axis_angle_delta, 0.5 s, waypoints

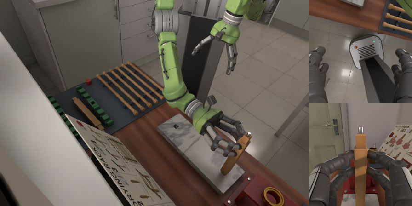R 623 221 176, 53 85 0, 85 -53 2, 16, tips 19 -15 146, 18 17 146, -18 16 145, -18 -17 146. L 298 95 214, 7 -12 -99, -30 -95 10, 126, tips 18 74 147, 18 -74 147, -18 -74 147, -18 74 147. Base. Camera 999 81 652, -67 -19 -72, -33 94 5

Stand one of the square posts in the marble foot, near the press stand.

right position: -0.2 -0.2 -2.1; rotation: -0.72 0.69 -0.04 0.9; gripper: 0.2; thumb: -0.1 2.6 -1.4; index: 0.0 -3.6 -2.1; middle: 0.0 -3.5 -2.0; ring: 0.0 3.5 -2.0
left position: 0.1 0.0 0.0; rotation: -0.38 0.93 0.01 0.1
base: 0.0 0.0 0.0
